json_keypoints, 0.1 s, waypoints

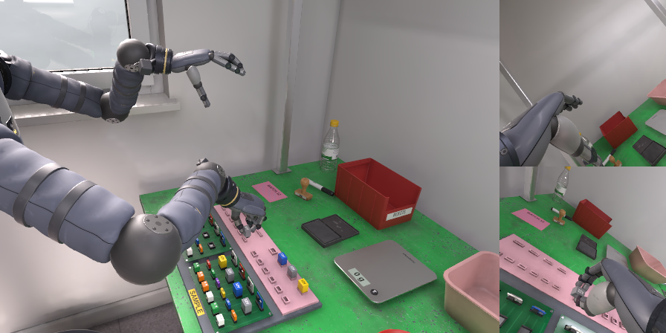R 595 -162 849, 4 8 -100, 100 -5 4, 11, tips 15 33 124, 24 60 125, 6 60 125, -10 42 56, -22 42 51. L 587 -27 1192, 64 -19 -74, -71 20 -67, 96, tips 15 12 123, 21 -106 124, 4 -106 125, -13 -107 122, -28 -104 102. Base. Camera 239 -823 1421, 42 78 -46, 89 -46 3
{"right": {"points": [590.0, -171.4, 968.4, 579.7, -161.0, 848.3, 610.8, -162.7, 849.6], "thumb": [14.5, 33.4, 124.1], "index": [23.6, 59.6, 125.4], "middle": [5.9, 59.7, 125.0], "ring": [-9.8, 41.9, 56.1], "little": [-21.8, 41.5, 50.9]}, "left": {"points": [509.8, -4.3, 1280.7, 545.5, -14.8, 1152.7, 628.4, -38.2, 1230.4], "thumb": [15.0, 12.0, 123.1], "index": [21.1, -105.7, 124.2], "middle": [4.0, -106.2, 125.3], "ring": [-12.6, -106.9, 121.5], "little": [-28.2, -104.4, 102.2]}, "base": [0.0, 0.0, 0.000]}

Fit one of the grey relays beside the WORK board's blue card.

{"right": {"points": [565.5, -159.9, 967.1, 559.7, -145.2, 847.8, 579.6, -146.3, 848.3], "thumb": [16.6, 48.0, 119.5], "index": [23.0, 51.7, 122.7], "middle": [5.5, 53.0, 122.2], "ring": [-9.7, 41.8, 56.0], "little": [-21.4, 41.3, 50.8]}, "left": {"points": [510.2, -5.0, 1280.5, 545.3, -14.7, 1152.3, 628.6, -38.5, 1229.4]}}
